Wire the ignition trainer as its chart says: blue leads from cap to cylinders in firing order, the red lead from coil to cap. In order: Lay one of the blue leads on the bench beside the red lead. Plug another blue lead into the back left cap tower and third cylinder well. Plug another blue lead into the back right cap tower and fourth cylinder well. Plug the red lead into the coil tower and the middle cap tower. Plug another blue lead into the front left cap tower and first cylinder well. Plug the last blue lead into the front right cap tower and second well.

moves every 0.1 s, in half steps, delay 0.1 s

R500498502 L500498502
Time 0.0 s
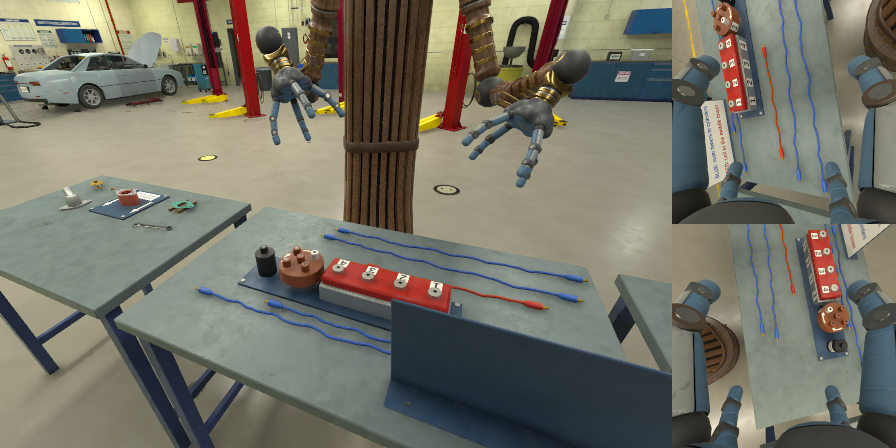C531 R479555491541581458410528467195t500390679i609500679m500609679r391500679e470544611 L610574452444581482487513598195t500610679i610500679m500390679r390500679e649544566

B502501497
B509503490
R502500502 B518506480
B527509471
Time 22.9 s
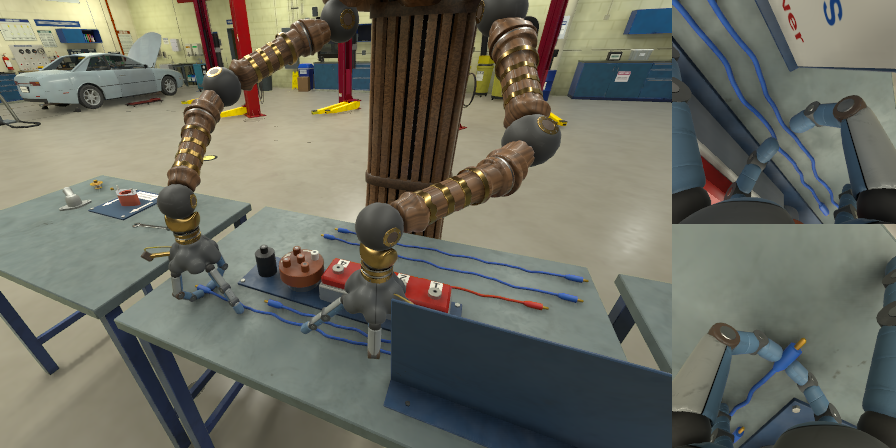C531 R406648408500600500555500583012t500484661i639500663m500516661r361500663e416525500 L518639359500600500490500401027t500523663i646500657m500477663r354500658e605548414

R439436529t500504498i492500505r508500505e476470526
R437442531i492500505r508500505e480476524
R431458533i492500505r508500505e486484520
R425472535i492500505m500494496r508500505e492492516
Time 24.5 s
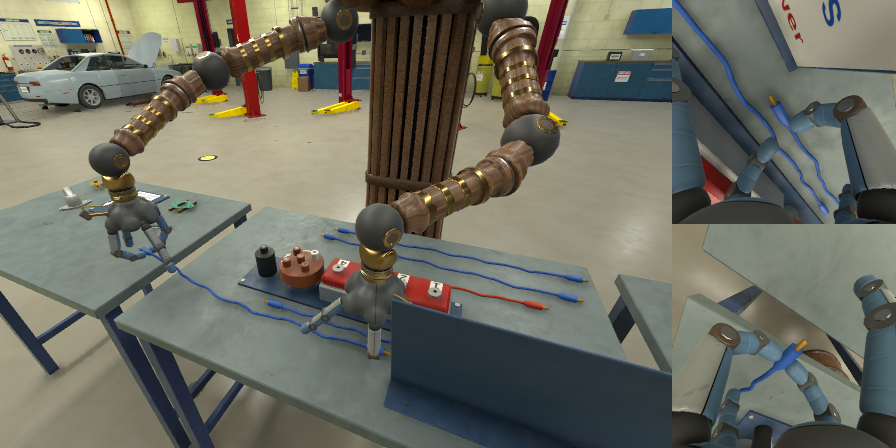C531 R363629427500600500556500583012t500484662i616500677m500516662r384500677e405516515 L518639359500600501490501401027t500523663i646500657m500477663r354500658e605548414

L504506500500498500500
L508520498
L508530498502498500500
L506532500506498500500
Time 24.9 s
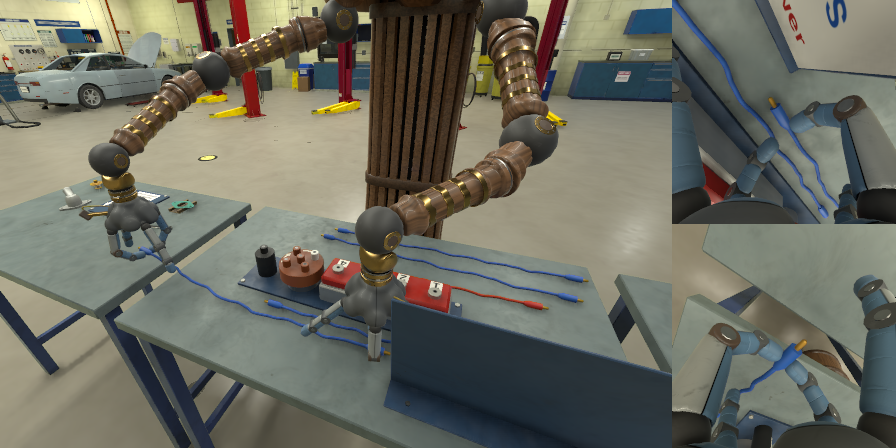C531 R363629427500600500556500583012t500484662i616500677m500516662r384500677e405516515 L518641359500600501491501400027t500523663i646500657m500477663r354500658e605548414

L506528500510498500500
L504518500510500500500
L504510500506500500500
hold
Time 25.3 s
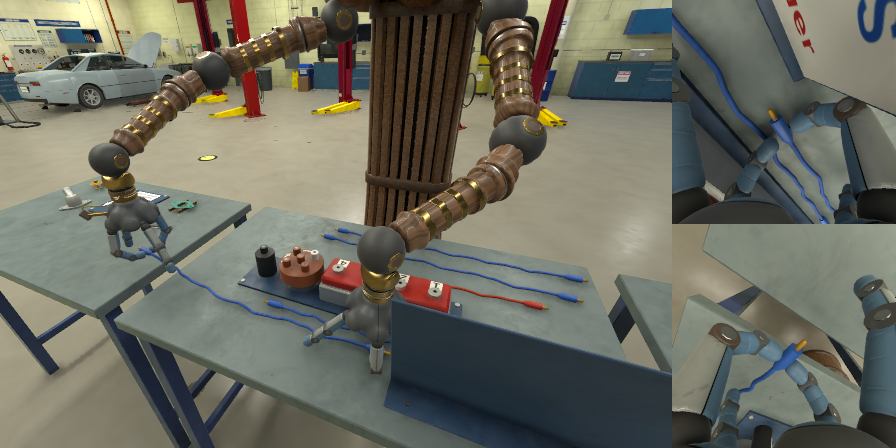C531 R363629427500600500556500583012t500484662i616500677m500516662r384500677e405516515 L519648359501600508492508401027t500523663i646500657m500477663r354500658e599548415

hold
hold
hold
L502498502
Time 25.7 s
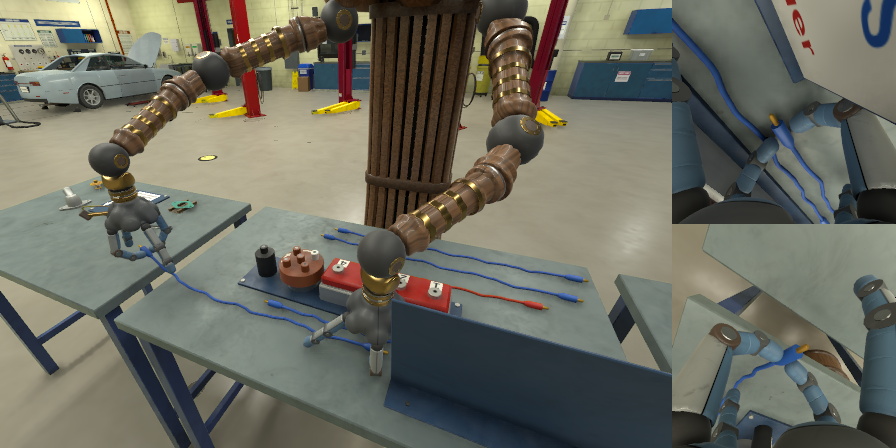C531 R363629427500600500556500583011t500485661i616500677m500515661r384500677e405516515 L519648359501600508492508401027t500523663i646500657m500477663r354500658e598548415

L504498502
hold
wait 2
L502500500
L502502500
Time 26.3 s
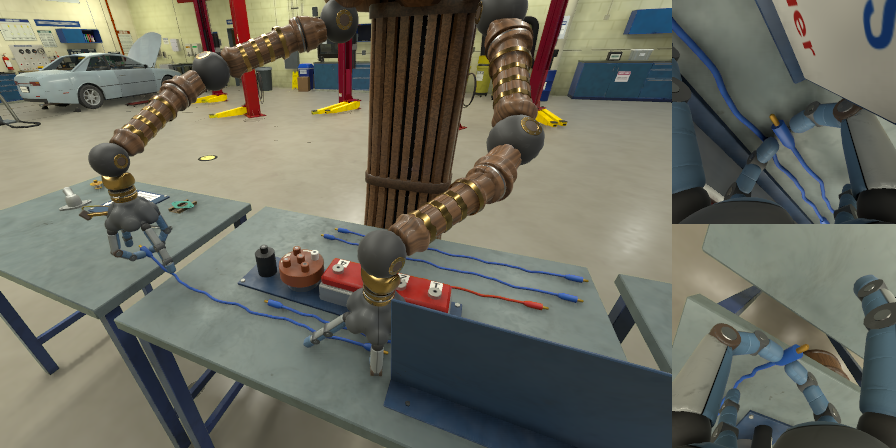C531 R363629427500600500556500583011t500485661i616500677m500515661r384500677e405516515 L519648359501600508492508401027t500523663i646500657m500477663r354500658e598548415

hold
hold
Lt500497500m500503500
L502502504t500495500m500505500
Lt500495500m500505500
